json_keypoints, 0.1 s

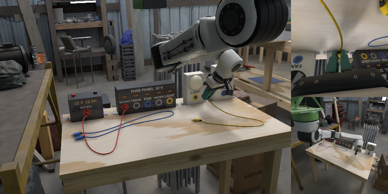R 896 -203 895, 55 18 -82, -30 95 1, 12. Base. Camera -174 363 1318, 91 -23 -33, -26 -96 -5
{"arm": {"points": [830.3, -225.0, 992.9, 901.1, -218.7, 894.9, 891.3, -187.8, 895.2]}, "base": [0.0, 0.0, 0.000]}

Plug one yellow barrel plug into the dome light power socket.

{"arm": {"points": [849.8, -231.0, 992.2, 919.9, -235.7, 894.4, 918.4, -215.3, 894.5]}, "base": [0.2, 0.0, 0.000]}
